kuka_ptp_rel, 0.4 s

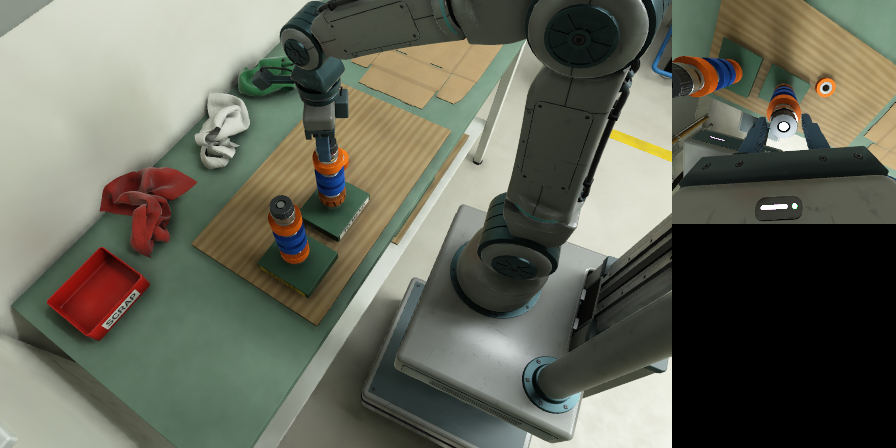R joints -5 2 -11 120 0 58 148, 424 -40 1062, 0 0 -100, 42 -91 0, 50. Torso joints 509. Base. Camera 142 404 1693, 26 -42 -87, -89 -44 -6

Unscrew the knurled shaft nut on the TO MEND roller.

PTP_REL {A1 -0.22, A2 0.03, A3 0.00, A4 0.02, A5 -0.45, A6 -0.05, A7 9.83}
GRIP(27.2)
